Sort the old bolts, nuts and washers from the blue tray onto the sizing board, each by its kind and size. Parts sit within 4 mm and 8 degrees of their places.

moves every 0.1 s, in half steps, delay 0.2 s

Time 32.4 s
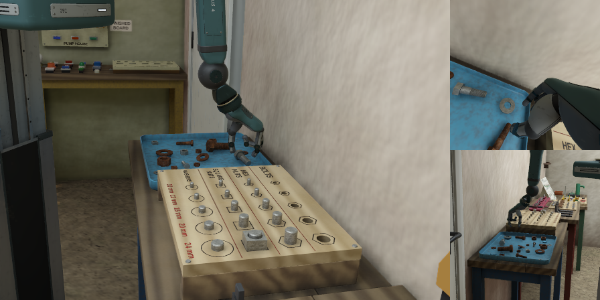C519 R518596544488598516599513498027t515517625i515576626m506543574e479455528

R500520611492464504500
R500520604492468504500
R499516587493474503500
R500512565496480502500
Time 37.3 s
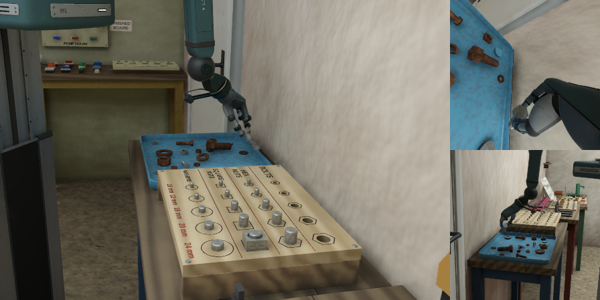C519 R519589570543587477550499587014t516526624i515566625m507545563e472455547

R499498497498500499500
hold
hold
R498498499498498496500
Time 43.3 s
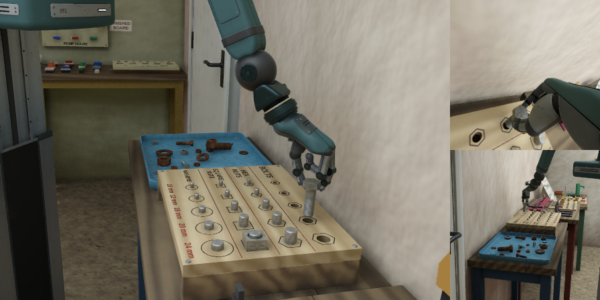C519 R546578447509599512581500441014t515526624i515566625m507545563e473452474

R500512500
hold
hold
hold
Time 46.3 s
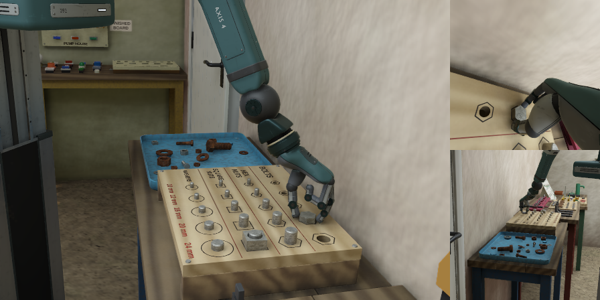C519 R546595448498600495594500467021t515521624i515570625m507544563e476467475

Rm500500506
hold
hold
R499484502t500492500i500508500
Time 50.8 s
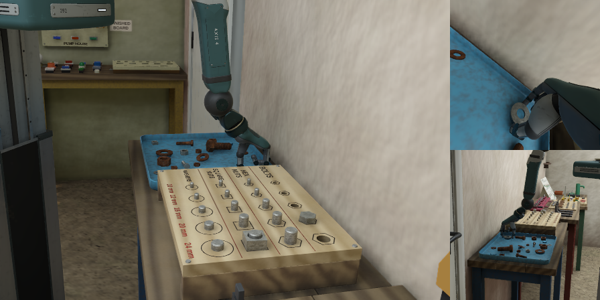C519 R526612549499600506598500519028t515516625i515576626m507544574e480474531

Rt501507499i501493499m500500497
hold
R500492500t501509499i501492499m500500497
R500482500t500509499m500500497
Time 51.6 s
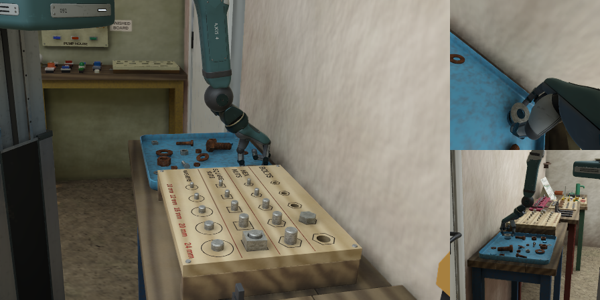C519 R526608549499600506598500519026t515518624i516574625m507544569e480471531

R498484499
R500494500
Rm500501497
hold
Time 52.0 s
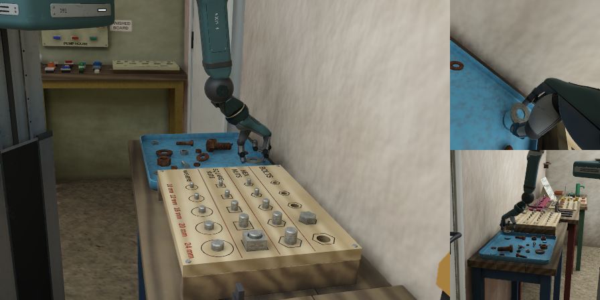C519 R526604549499600506598500519026t515518624i516574625m507544566e479466531

R498498496
R495492482500502500500
R490482464500506500500
R486472442500512500500
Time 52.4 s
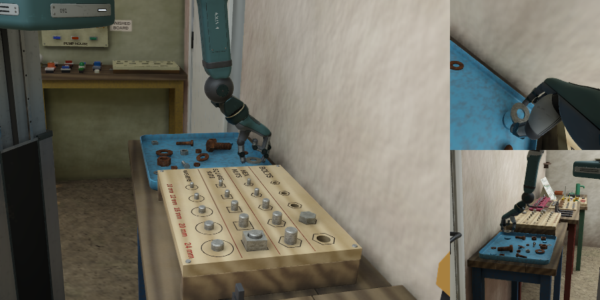C519 R526603548499600506598500519027t515518624i516574625m507545563e479465531

R481464424500516500500
R476460411500518500500
R474458403499520502500
R475464398499522502500
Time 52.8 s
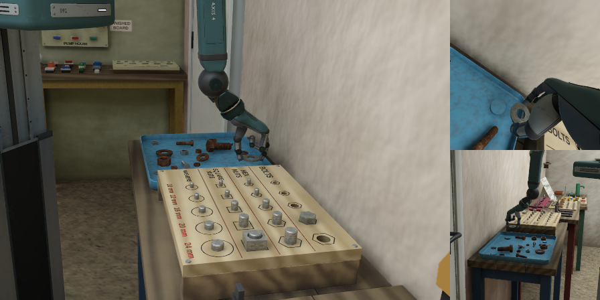C519 R522597535500600506600500509027t515518624i516574625m507545563e480459525

R474470396500522500500
R472476394500524500500
R473480393500524500500
R472488392499526502500
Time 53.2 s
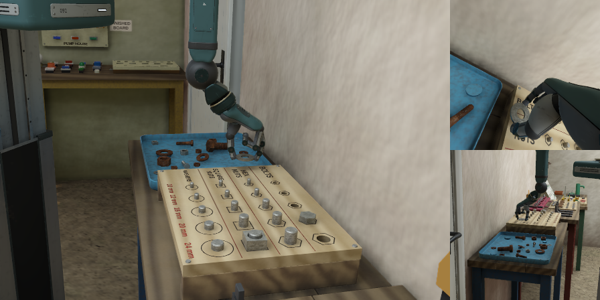C519 R517589514501600506600500493027t515518624i516574625m507545563e480450511

R473492390499526502500
R471498389500526500500
R470500391498526499500
R468502389500526500500
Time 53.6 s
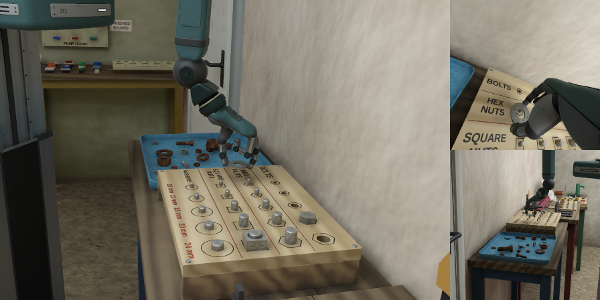C519 R512587492501600506597500474027t515518624i516574625m507545563e478447495

R470502391499526502500
R470502391499526502500
R470504391500526500500
R470506391500526500500
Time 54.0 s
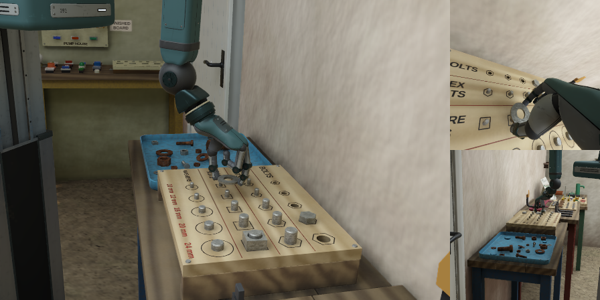C519 R506587469502600505590500455027t515518624i516574625m507545563e474447480

R472506392498524499500
R472504402498522499500
R475506416500518500500
R483514440499512502500
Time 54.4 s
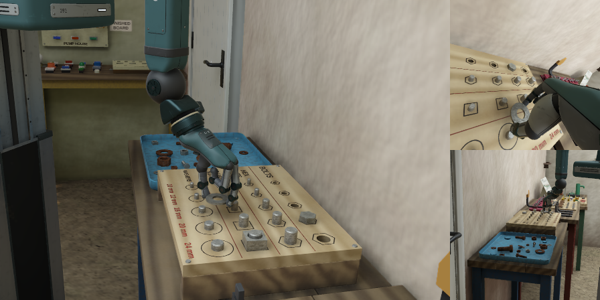C519 R501589447503600505580500440027t515518624i516574625m507545563e468448465

R489520466499506502500
R494516484
R497506493500502500500t502508499i500492499
hold
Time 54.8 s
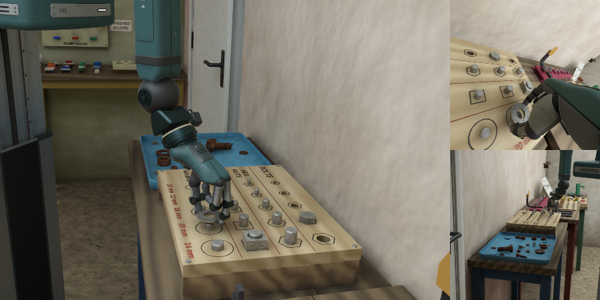C519 R498592436503600504575501434027t515518624i516574625m507545563e463451458

hold
R500506500
R500512500
R500514500
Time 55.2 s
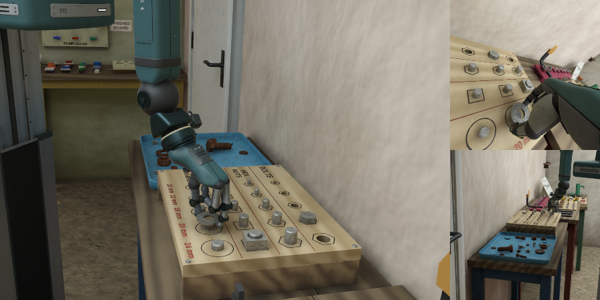C519 R498592436503600504574501433027t516518624i515574625m507545563e463452457

R500510500
R500506500
hold
hold
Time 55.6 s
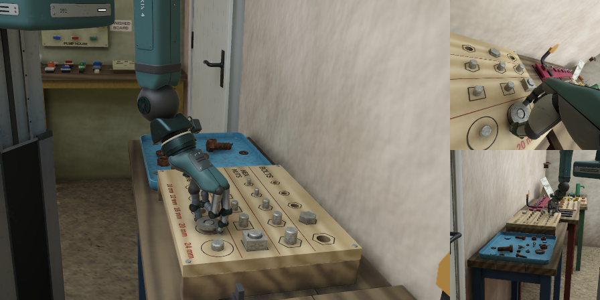C519 R498595436503600504574501433027t516518624i515574625m507545563e463455457

hold
Rt500504500i501496500
Rt500499500i500499500
Rt500498500i500502500
Rt500496500i500504500
Rt500494500i500507500m500499503
Rt499496500m500499506
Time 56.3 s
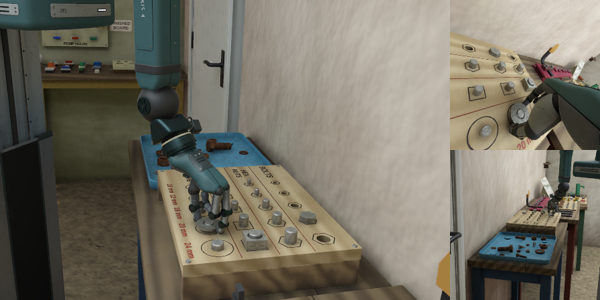C519 R498595436503600504574501433030t516515624i515576626m507545563e464455457

Rt499498500
Ri500501500m500500506
Rm500500506
hold
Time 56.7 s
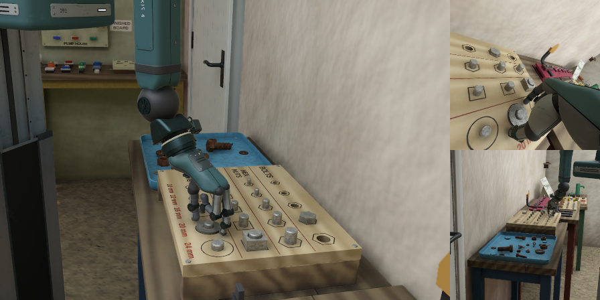C519 R498595436503600504574501433036t515511624i515582626m507544568e464455457

hold
R499486504t500497500i500504500
R498472511500498500500
R493476529498496499500t500497500
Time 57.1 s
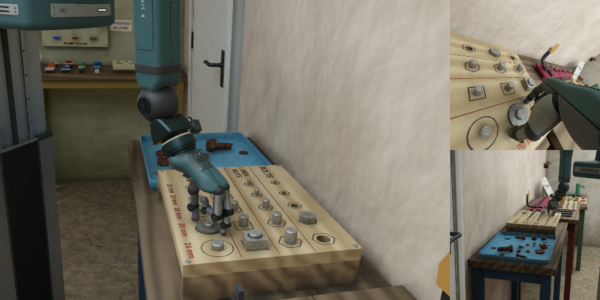C519 R498595436503600504574501433036t515511624i515582626m507544574e464455457

R486488549500492500500
R482496573500488500500
R478498589500486500500
R475500601500482500500
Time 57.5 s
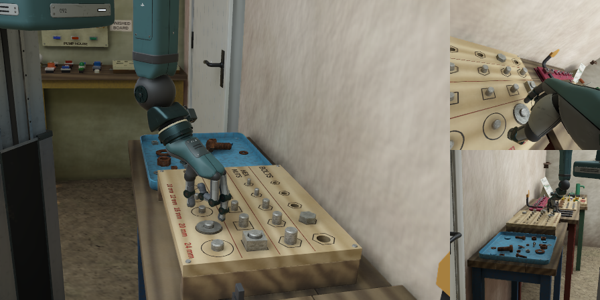C519 R495591443503600504577500436041t515508625i515586626m507544574e464450459

R476502607500480500500
R475502609502478501500
R475500609502478501500
R475500609500476500500
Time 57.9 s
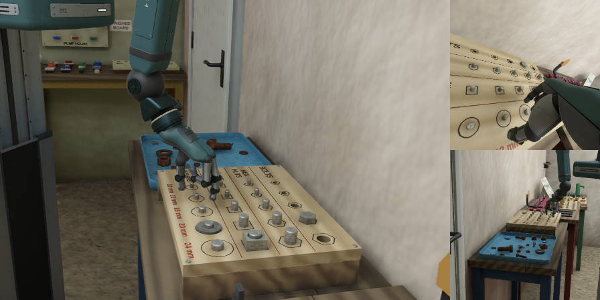C519 R490591465503600504585500447041t515508625i515586626m507544574e470450468

R475502609500472500500
R475504609500470500500
R475504609503470499500
R475504609503468499500
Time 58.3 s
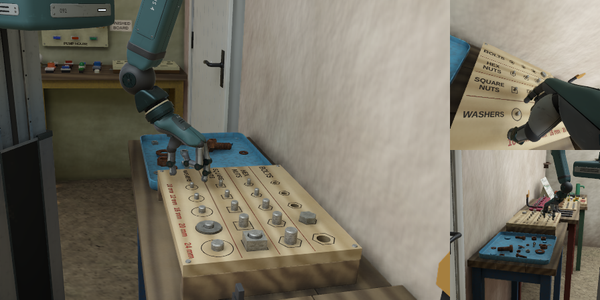C519 R484591487502600505594500465041t515508625i515586626m507544574e477453482

R474506610502466501500
R474508610500464500500
R475510609501462498500
R475510609500462500500
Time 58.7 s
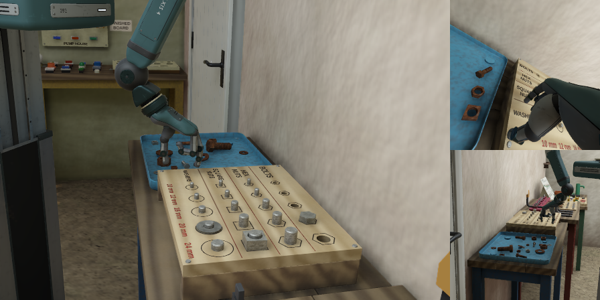C519 R478592509500600505599500488041t515508625i515586626m507544574e481457502

R476510607502462501500
R474512606502462501500
R473512607503462499500
R473510607503462499500
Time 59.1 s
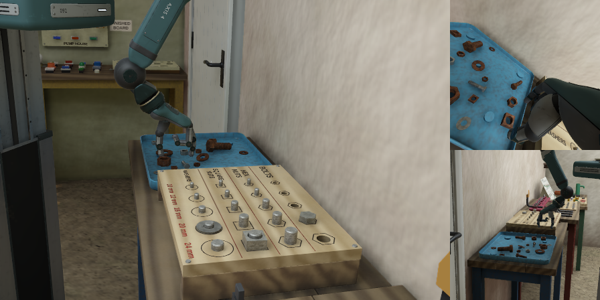C519 R472594531499600505599500517041t515508625i515586626m507544574e480460525

R472510606502462501500
R472512609502464501500
R472512609502466501500
R471512608502466501500
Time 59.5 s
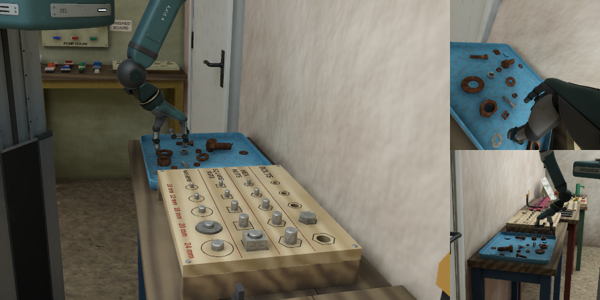C519 R466597553497600505590500543041t515508625i515586626m507544574e472462548

R471512604500468500500
R474516591500474500500
R480522573502480501500
R486530546
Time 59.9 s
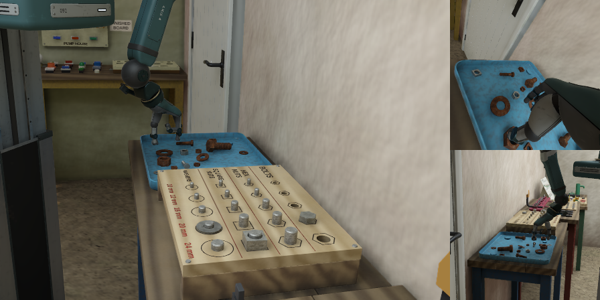C519 R461600575496600504577501563041t515508625i515586626m507544574e460461565

R493534522503496499500
R497524508501498498500
hold
R499500502500500500500
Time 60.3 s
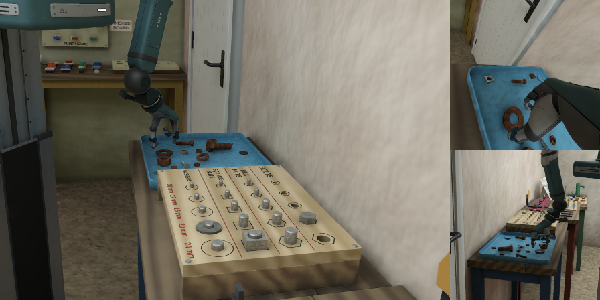C519 R458606583496600504573500569041t515508625i515586626m507544574e454466572

R498500499
R498502499
R499514497
R501526496
R502530497
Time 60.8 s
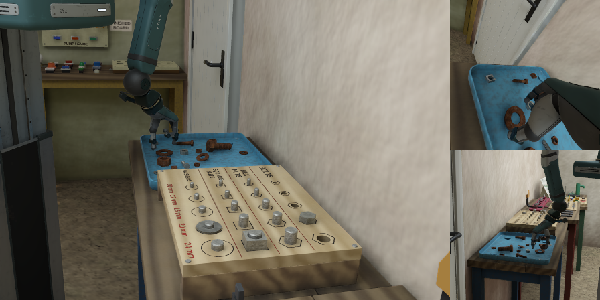C519 R458607583496600504572500569041t515508625i515586626m507544574e454468572

R501524498
R500514500
hold
hold
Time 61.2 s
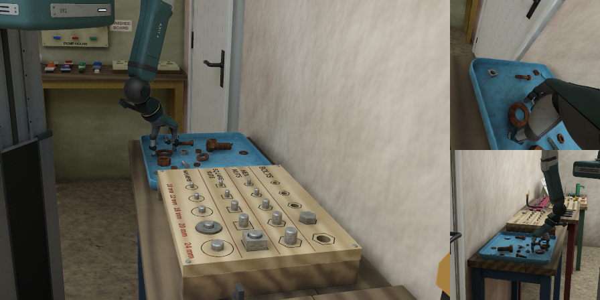C519 R458612583496600504572500569041t515508625i515586626m507544574e454473572

hold
Rt500505500i500496500
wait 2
Rt500503500i500496500
Rt500503500i500496500
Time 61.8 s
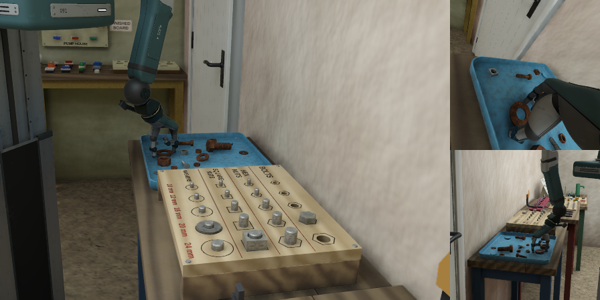C519 R458613583496600504572500569037t515511625i515583626m507544574e454474572

Rt500503500i500495500
Rt500499500i500499500
Rt501503500i501496500
Rt501508499i501492499m500500497
hold
R500496500t500509499i500491499m500500497
R500488500m500500497
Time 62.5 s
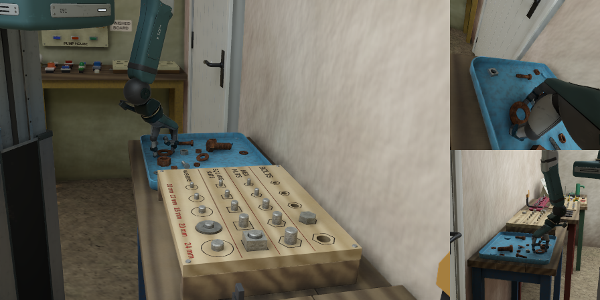C519 R458613583496600504572500569031t515514624i515578626m507544572e454474572

R500478500m500500497
R501470498i501492499m500500497
R500466500
R498468499m500500497
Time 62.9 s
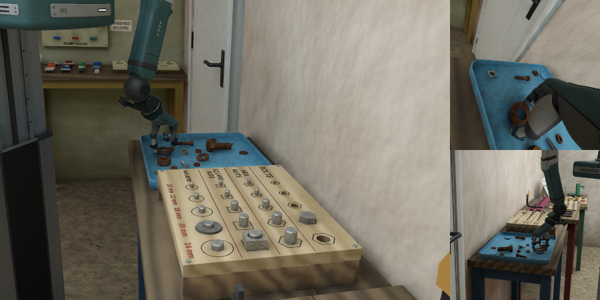C519 R458609583496600504572500569031t515515624i514578625m507544568e454472572

R500476500
hold
Rm500501498
hold
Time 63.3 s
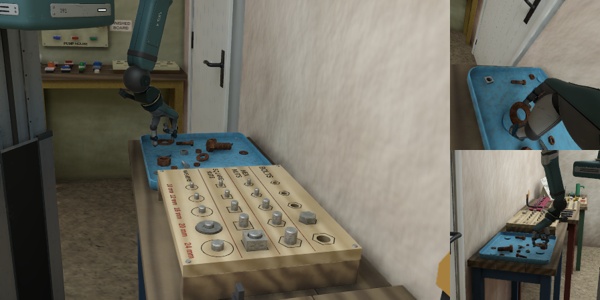C519 R458604583496600504572500569031t515514624i515578625m507544565e454465572

hold
R503496481500506500500
R510492461500512500500
R515488438500518500500
R520488420500522500500
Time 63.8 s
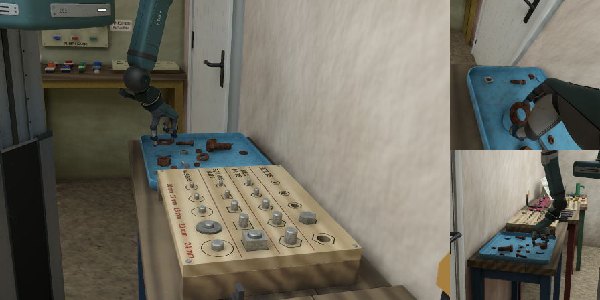C519 R459604582496600504573500568031t515514624i515578625m507545564e455465571

R524486408500528500500
R527484400500532500500
R529484396500534500500
R527484395498534499500
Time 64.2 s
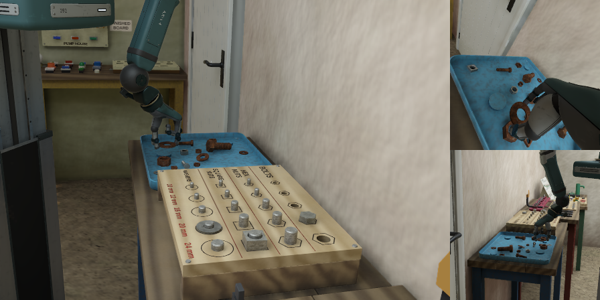C519 R463601566496600505583500555031t515514624i515578625m507545564e464465561

R527484395498536499500
R526484397500536500500
R526484397500536500500
R526484397498538499500
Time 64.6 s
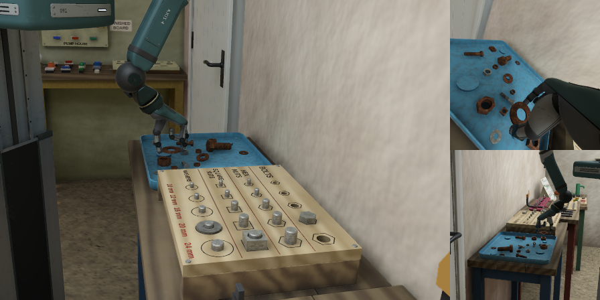C519 R469597545498600506595500532031t515515624i515578625m507545564e475464543

R526484397498538499500
R524484396498538499500
R527484395498536499500
R526486394500536500500
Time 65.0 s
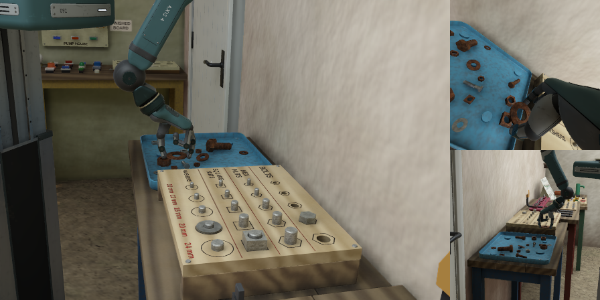C519 R474594524500600507600500505031t515515624i515578625m507545564e481461520

R526486394500534500500
R525488391499534502500
R525490391498532499500
R524492393498530499500
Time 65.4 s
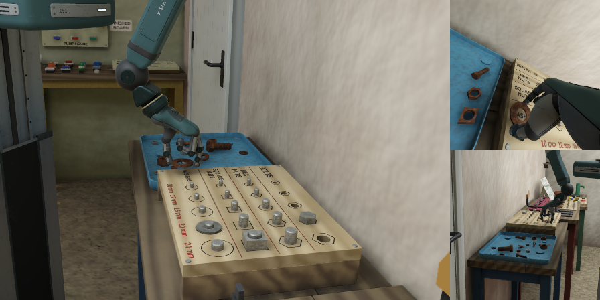C519 R480591503502600507598500479031t515515624i515578625m507545564e481456498

R526494394498528499500
R524496393500526500500
R524498393499524502500
R524498393500522500500
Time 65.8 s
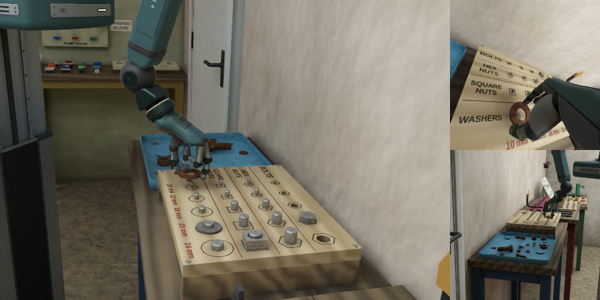C519 R486589481503600506590499457031t515515624i515578625m507545564e475451480

R524498393498522499500
R523500395498520499500
R523500395500518500500
R523500395500518500500
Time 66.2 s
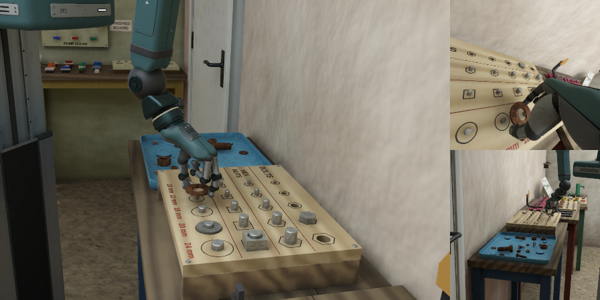C519 R492589459504600505582500442031t515515624i515578625m507545564e469449467

R523498395498516499500
R522498396498514499500
R519500407500512500500
R515502424500510500500
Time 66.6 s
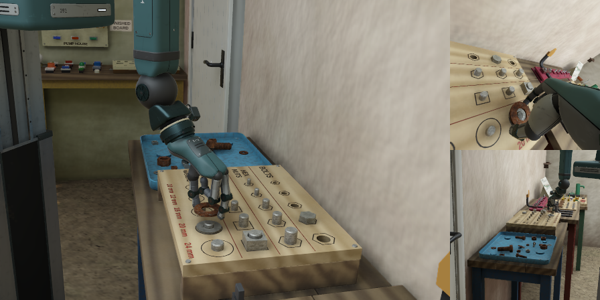C519 R498589437505600505573499432031t515515624i515578625m507545564e463450458

R511510447
R506518470498502499500
R500514486498502499500
hold
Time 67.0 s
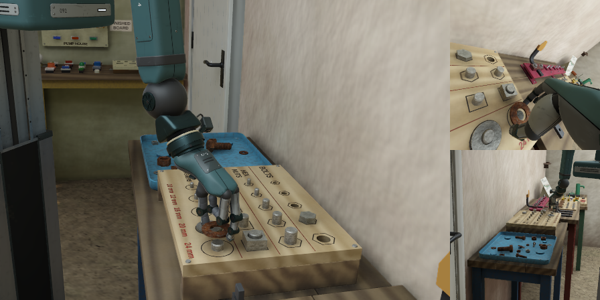C519 R502590421505600504568500427031t515515624i515578625m507545564e460453453

hold
hold
R502506501
R502512501
